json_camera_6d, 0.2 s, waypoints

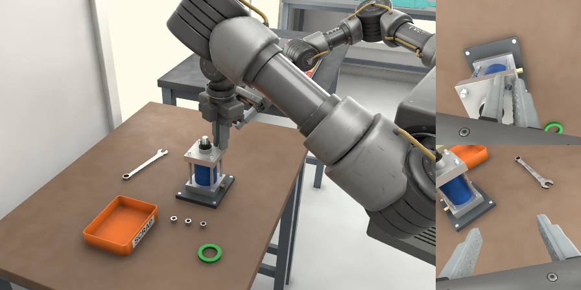R 35 -73 1179, -69 70 -17, -60 -42 68, 70. L 7 -5 1014, 0 85 52, 65 40 -65, 12. Base. Camera 658, 0 -85 -53
{"right": {"position": [0.035, -0.073, 1.179], "rotation": [-0.405, -0.575, -0.711, -0.599, -0.421, 0.681], "gripper": 0.070}, "left": {"position": [0.007, -0.005, 1.014], "rotation": [0.762, -0.340, 0.552, 0.648, 0.398, -0.650], "gripper": 0.012}, "base": [0.000, 0.000, 0.000]}

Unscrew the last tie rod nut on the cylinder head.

{"right": {"position": [0.036, -0.073, 1.179], "rotation": [-0.404, -0.575, -0.711, -0.599, -0.422, 0.681], "gripper": 0.070}, "left": {"position": [0.008, -0.005, 1.014], "rotation": [0.328, -0.495, 0.805, 0.945, 0.169, -0.281], "gripper": 0.000}, "base": [0.000, 0.000, 0.000]}
